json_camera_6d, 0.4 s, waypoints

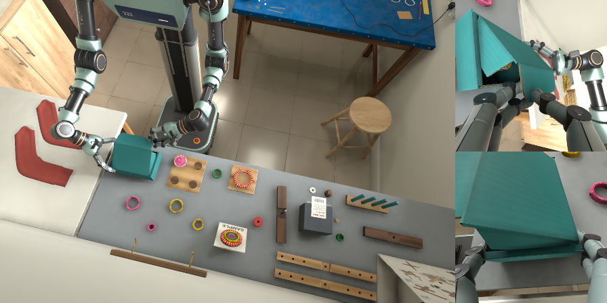R -490 23 1153, 62 44 65, -24 90 -38, 114, tips 0 -65 147, 12 65 147, -12 67 147. L -327 -48 1105, -90 33 27, -42 -58 -70, 0, tips 0 8 144, 12 -11 148, -12 -3 146. Base. Camera 1131, 3 -38 -92
{"right": {"position": [-0.490, 0.023, 1.153], "rotation": [0.745, -0.080, -0.662, -0.238, 0.895, -0.376], "gripper": 0.114, "thumb": [0.000, -0.065, 0.147], "index": [0.012, 0.065, 0.147], "middle": [-0.012, 0.067, 0.147]}, "left": {"position": [-0.327, -0.048, 1.105], "rotation": [0.069, 0.743, -0.665, -0.421, -0.583, -0.695], "gripper": 0.000, "thumb": [0.000, 0.008, 0.144], "index": [0.012, -0.011, 0.148], "middle": [-0.012, -0.003, 0.146]}, "base": [0.000, 0.000, 0.000]}

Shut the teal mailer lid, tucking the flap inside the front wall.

{"right": {"position": [-0.491, 0.022, 1.154], "rotation": [0.747, -0.089, -0.659, -0.223, 0.900, -0.375], "gripper": 0.099, "thumb": [0.000, -0.039, 0.150], "index": [0.012, 0.040, 0.150], "middle": [-0.012, 0.040, 0.150]}, "left": {"position": [-0.330, -0.035, 1.119], "rotation": [-0.125, 0.378, -0.917, -0.482, -0.831, -0.277], "gripper": 0.000, "thumb": [0.000, -0.014, 0.132], "index": [0.012, 0.016, 0.134], "middle": [-0.012, 0.011, 0.138]}, "base": [0.000, 0.000, 0.000]}
